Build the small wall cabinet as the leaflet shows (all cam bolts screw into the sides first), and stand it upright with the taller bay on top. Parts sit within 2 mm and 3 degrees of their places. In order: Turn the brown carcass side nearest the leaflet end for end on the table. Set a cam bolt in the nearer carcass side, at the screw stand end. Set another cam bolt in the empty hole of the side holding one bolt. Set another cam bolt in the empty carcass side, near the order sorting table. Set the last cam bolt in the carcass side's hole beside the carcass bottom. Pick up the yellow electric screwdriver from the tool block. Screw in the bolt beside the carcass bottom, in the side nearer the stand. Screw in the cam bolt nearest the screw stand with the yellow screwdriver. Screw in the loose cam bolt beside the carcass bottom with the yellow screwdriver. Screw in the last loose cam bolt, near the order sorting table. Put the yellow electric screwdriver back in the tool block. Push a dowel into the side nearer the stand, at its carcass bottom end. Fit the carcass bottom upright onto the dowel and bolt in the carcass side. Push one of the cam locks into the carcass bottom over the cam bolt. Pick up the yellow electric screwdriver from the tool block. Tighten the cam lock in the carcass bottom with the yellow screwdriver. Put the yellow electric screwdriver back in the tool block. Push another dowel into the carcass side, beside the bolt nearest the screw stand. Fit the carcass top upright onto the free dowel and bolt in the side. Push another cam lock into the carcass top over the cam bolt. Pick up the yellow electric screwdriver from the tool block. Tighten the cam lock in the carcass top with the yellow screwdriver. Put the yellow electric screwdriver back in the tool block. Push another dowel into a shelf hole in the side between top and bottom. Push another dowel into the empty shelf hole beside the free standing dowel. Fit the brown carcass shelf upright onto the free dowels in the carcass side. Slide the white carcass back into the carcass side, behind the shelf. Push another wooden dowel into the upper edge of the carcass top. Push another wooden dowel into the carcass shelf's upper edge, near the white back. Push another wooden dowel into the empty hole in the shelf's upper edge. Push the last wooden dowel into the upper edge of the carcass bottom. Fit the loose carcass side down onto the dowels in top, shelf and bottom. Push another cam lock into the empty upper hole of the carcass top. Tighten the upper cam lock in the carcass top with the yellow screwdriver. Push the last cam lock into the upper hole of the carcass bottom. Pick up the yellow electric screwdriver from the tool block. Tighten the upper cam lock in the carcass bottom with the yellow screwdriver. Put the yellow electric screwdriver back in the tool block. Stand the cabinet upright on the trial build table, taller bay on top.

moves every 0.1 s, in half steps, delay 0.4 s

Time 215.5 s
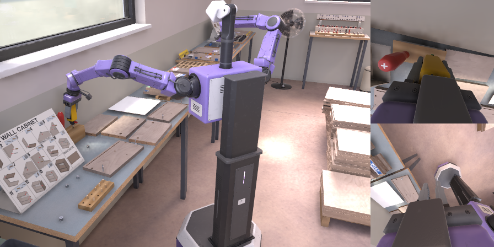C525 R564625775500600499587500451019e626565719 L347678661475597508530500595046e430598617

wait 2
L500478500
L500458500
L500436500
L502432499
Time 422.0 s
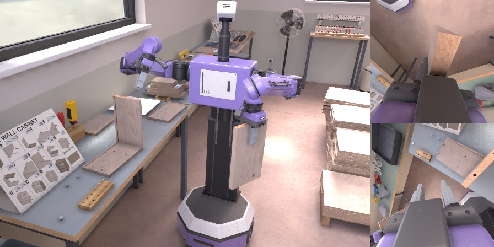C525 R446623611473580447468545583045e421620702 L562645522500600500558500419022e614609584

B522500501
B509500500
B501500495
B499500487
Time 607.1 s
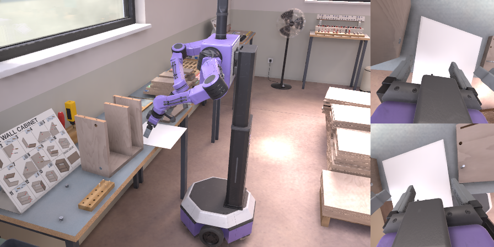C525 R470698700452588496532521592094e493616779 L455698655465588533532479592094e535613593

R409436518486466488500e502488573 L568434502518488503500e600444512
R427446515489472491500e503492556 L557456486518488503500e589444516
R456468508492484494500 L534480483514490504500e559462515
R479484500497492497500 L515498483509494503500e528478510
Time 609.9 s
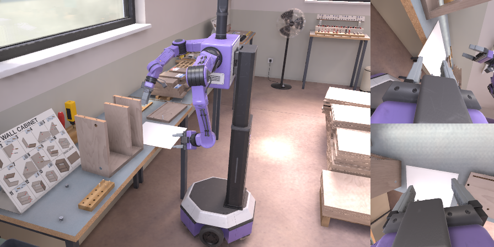C525 R442678705471591470503532595094e493612796 L490703636422531554497412546047e516601594

L527524592532476509500
L519518565523484505500
L509510535
L502504514504496501500
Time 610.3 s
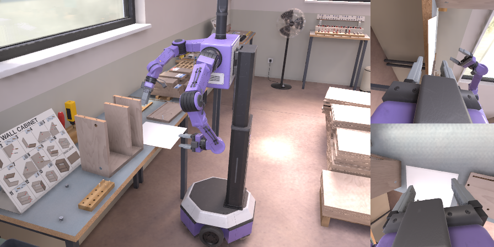C525 R442678705471591470503532595094e493612796 L497712658408506539498401511047e512640605

hold
hold
hold
hold
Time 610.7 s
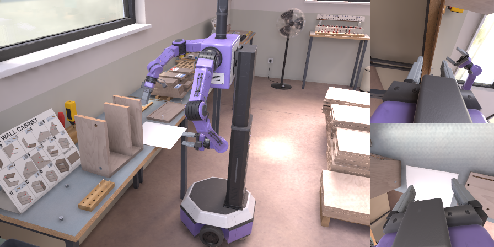C525 R442678705471591470503532595094e493612796 L500714667405500533500400500047e516649611

L471500509500502500492
L443500520
L420500527
L419500528
L426500525502502499500
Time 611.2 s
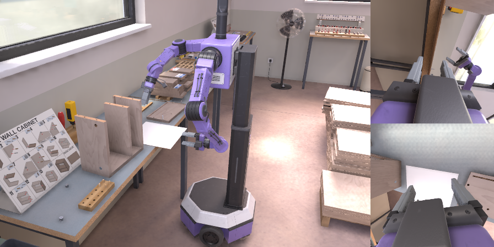C525 R442678705471591470503532595094e493612796 L500714667405500532500400500047e516649611

L436500522
L447500519
L457500516
L472498511
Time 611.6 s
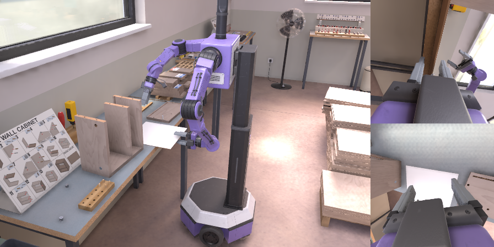C525 R442678705471591470503532595094e493612796 L487715671406500533500400500039e511648611

hold
hold
L500500500500500500461
hold
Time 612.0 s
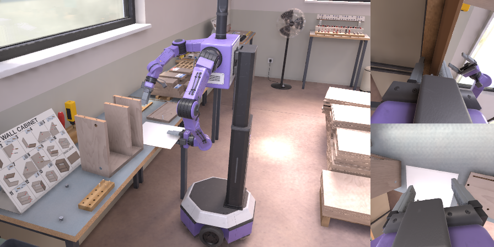C525 R442678705471591470503532595094e493612796 L478715674406500534500400499039e506647612

hold
hold
hold
hold
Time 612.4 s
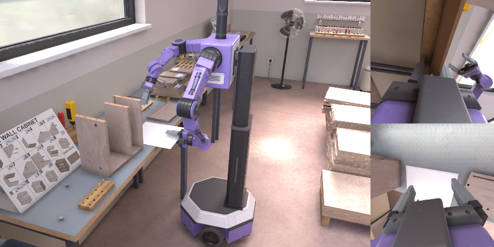C525 R442678705471591470503532595094e493612796 L477714675406500534500400499022e505647613

Le489502506
Le475502514
Le463502522
Le458502526
L500502500e457502530
Le456502533
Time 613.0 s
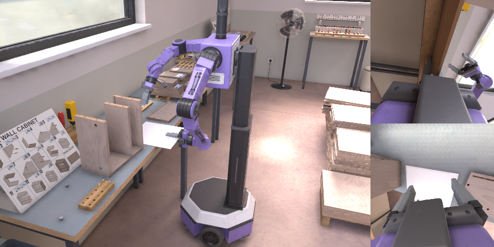C525 R442678705471591470503532595094e493612796 L476714675406500534500400500007e505647613

R490490501494504506500 L500492500
R466468506484510516500 L501470502
R443436512469518529500 L500448500498502501500
R425404522456524541500 L502434493494504502500
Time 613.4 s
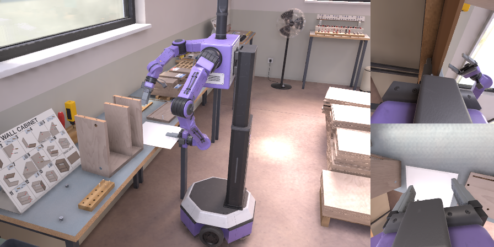C525 R442678705471591470503532595094e493612796 L477714675406500533500400499007e499647617

R425376528445524547500e530526583 L507430483489512504500e483436467
R432356536440520550500e541540590 L509428470482520508500
R447346540438514549500e545546582 L512428458476526510500
R465346542441506546500e549546577 L513432454474528510500
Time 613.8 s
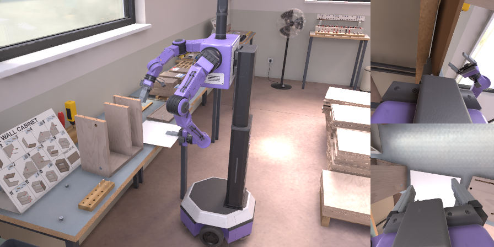C525 R435672706459583463505543590094e495613803 L477709675406501534499400500007e493642616

R484350543448500542500e551546568 L515434455473528508500
R503364543455494535500 L515440460475524508500e502402472
R518376543460488532500 L513444462478522509500e479416498
R531380545463482528500 L511446461478522509500e459418517
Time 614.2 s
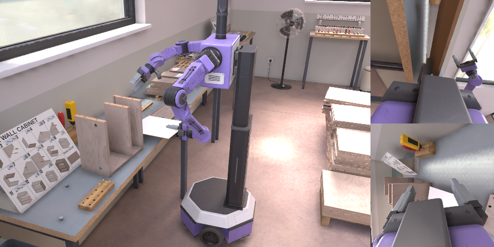C525 R425650711436556447500569573094e500617814 L478698670410503544502401510007e491630611

R548376552465474530500 L509440455473526508500
R566378557471468528500 L508436451471528509500
R581394558480462523500 L508436451474528510500
R588414560489462518500e569332573 L507442456476526510500
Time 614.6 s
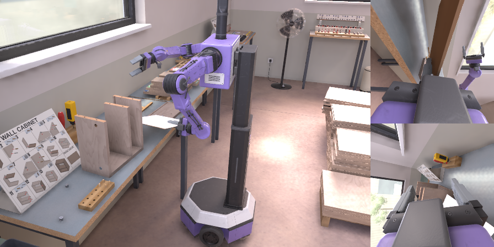C525 R424626718429524434482585550094e508624825 L481688663418508557508403525007e490612605

R590438566499462511500e581322556 L508446458478524509500
R592462572510460505500e595340541 L506448458475524508500
R597486581523460499500e600364525 L506446458475526508500
R596514598537462490500e610382516 L505442456473528508500
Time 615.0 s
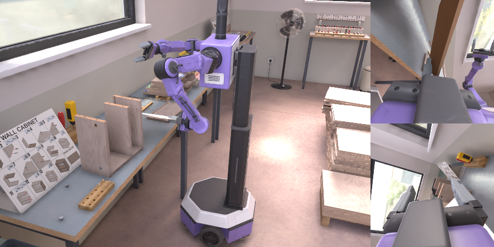C525 R434606727440500420461587529094e517614838 L483678655428515568517409538007e481597613

R594540617551468482500e614400508 L504436453471530509500
R578562635564480476500 L503432451471532509500
R560576645571492471500 L503432449469532510500
R540580653573506471500 L500432448469532510500
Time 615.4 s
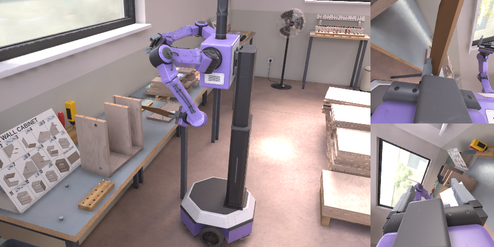C525 R452597741462502407450584522094e537582848 L484667646440525576529418549007e474583625

R527578659573516471500 L496432447469532510500
R519570666571526471500e560462483 L494432447471532507500
R516562669567534473500e553488494 L494432449471532507500e511452547
R514550670564538476500e545508505 L493434450469532508500
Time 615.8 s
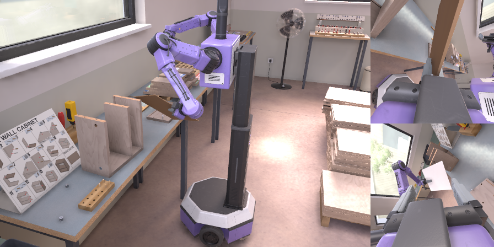C525 R464606761475534409455579542094e551572848 L485657639452535581541428556007e472575634

R511540662559540479500e537510505 L489432451469532510500e518456538
R510526637550536484500e526518509 L486432450469532510500e522456535
R506516605537530490500e519524513 L483432447469532510500
R503508562523520495500e512520511 L483434447469532510500
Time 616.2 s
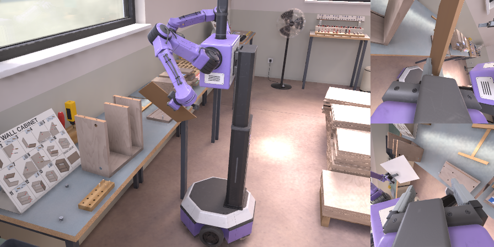C525 R468618788474571434475561575094e563566846 L484645629467549580555441559007e472566644

L479434448469532508500
L478432450469532508500e520472523
L476432449469532508500e523470520
R501500502 L473432448469532508500e519476515
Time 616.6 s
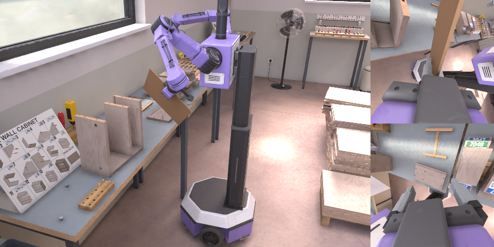C525 R470624812471589464498537593094e568569848 L482634621480563575569455557007e475559651

L471432448469532508500e511488513
L469432449469532508500e506494513
L467432449469532508500e503496510
L465430450469532510500e502496506
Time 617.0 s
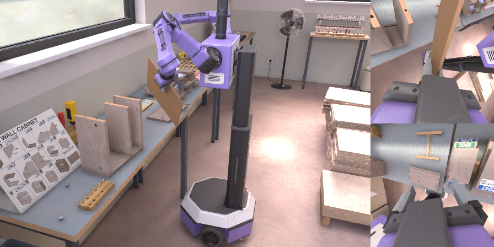C525 R470624816471591470503532595094e569570848 L478620610492578562583471547007e479554657

L463430451469532510500
L463430451469532508500
L461430449469532508500
L459430450469532508500
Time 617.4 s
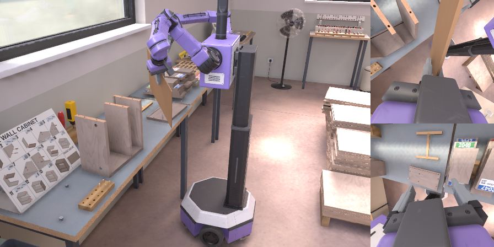C525 R470624816471591470503532595094e569571848 L474610602498587549591481536007e479553658

L459430450469532508500e500504487
L457430451469532508500e497506484
L458432453471532507500
L464440459475526506500
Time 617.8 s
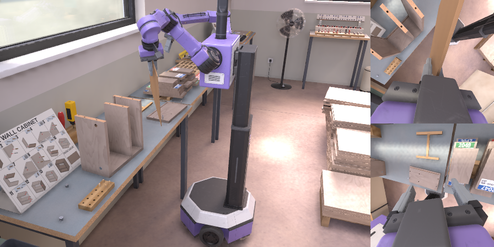C525 R470624816471591470503532595094e569570848 L466596592502596529598492518007e480552658

L471452469479520507500
L484472482487512504500
L493486492
hold
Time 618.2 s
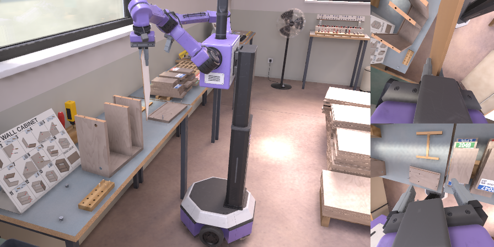C525 R470624816471591470503532595094e569571848 L460586584503599512600497501007e480553655

hold
hold
hold
hold
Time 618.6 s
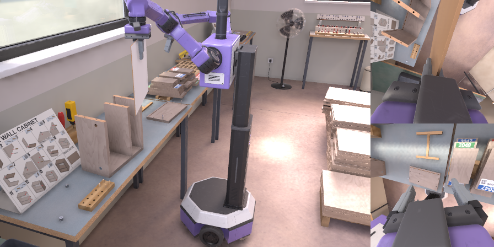C525 R470624816471591470503532595094e569571848 L456580580501600503600500492007e480553654

R502500499
R504500499
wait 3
B500500499
B500500490
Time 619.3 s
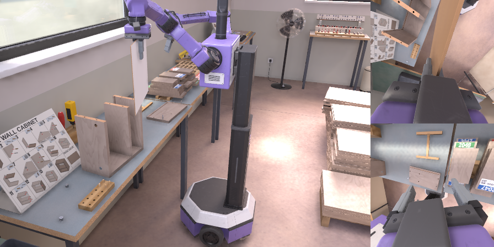C525 R470624816471591470503532595094e569571848 L456580580501600503600500492007e480553653

B500500474
R501500504 L499498504 B500500456
B500500442
R502500508e501510504 L499496509 B500500433
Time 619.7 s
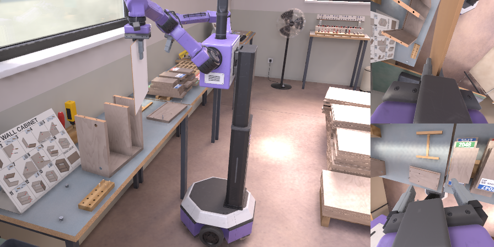C525 R471624816470591471504532595094e570571848 L455580580501600503600500491007e480553654

R504500505 L500496506500502500500 B500500430
B500500434
B500500443
B500500457
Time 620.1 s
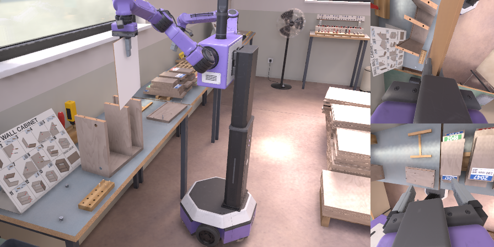C525 R487624830466591475518532593094e590571846 L435580599501600503597500476007e471553668

R499500496 L501500496 B500500475
L501500496
R495500497 L502500493500498500500
hold
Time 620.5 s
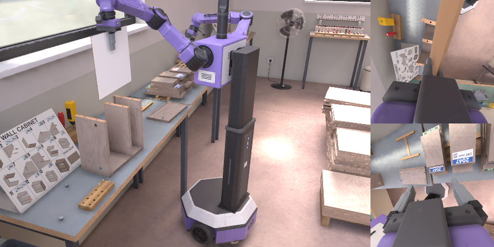C525 R506624841463591481532532589094e607572842 L418579621502600502592499461007e465553681

L501500497
hold
hold
R503500501
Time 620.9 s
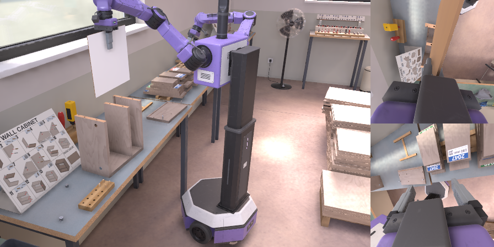C525 R508624842462591482535532588094e613572840 L415580625502600502591499459007e463553686

hold
hold
hold
hold
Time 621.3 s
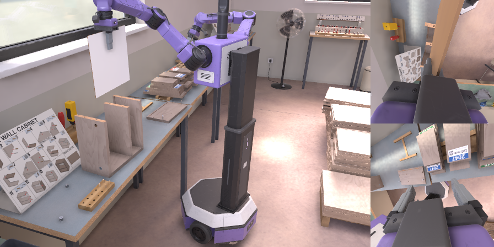C525 R508624842462591482534532588094e612572840 L415580624502600502591499459007e463553686

hold
L477510488
L454524475
L429540460
L420546454501502502500
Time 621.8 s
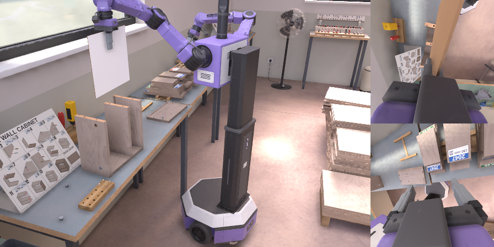C525 R508624842462591482534532588094e612572840 L415580624502600502591499459007e463553686

L426542458
L444530469
L467516483501500502500
hold
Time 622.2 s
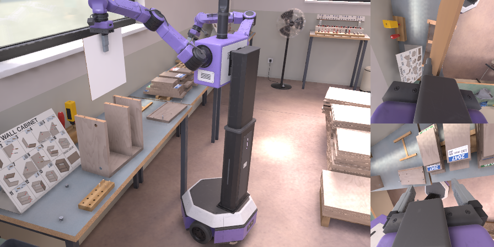C525 R508624842462591482534532588094e612572840 L407584620502600502591499459007e459557675

hold
hold
hold
hold
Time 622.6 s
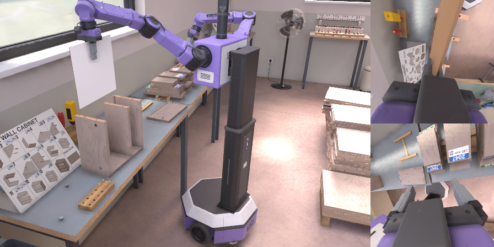C525 R508624842462591482534532588094e612572840 L398589615502600502591499458007e457561666

hold
L502498499
hold
hold
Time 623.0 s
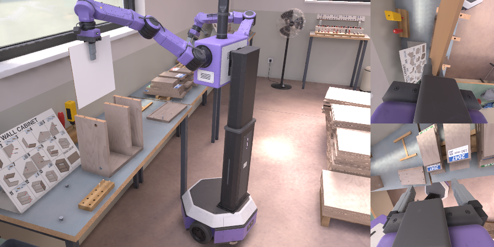C525 R508624842462591482534532588094e612572840 L398590615501600502591500458007e457561665

L499512496502500499500
L496526495504500499500
L496532495e488518502
L499526496504500499500e489516506
L499520498e490512507
L502516499e494506506
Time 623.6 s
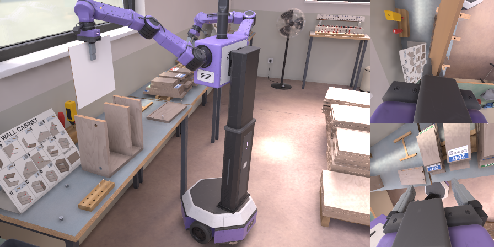C525 R508624842462591482534532588094e612572840 L398591614501600503591500458007e457562665

L499510496
L498504494
L495498491500498500500
L496498489
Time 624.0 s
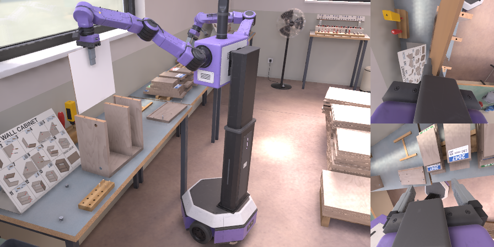C525 R508624842462591482535532588094e612572840 L397595613502600505591500458007e455564665

L500498492500498500500
hold
L503498495498496501500
L503498495
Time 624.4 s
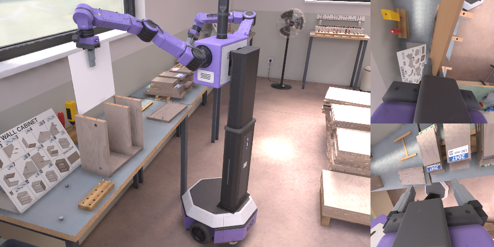C525 R508624842462591482534532588094e612572840 L397597613502600505591500459007e455565664

L504498492498494501500
hold
L505498494496496501500
L505498496496496499500
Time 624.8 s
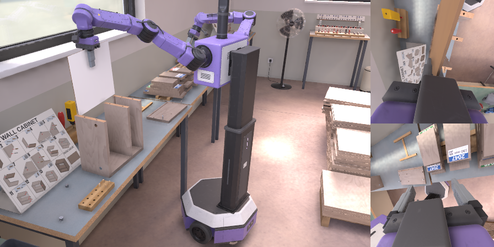C525 R508624842462591482535532588094e612572840 L397597612502600506592500460007e455565662

L504500499
L501500502495500497500
L500502500496502499500
L498502501496504499500
